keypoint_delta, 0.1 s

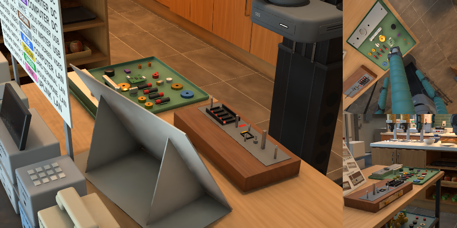R -63 420 1596, 0 100 0, -49 0 87, 105. Camera 1567, 0 49 87, 100 -1 0

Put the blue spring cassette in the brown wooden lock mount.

R517531478479500533522500466
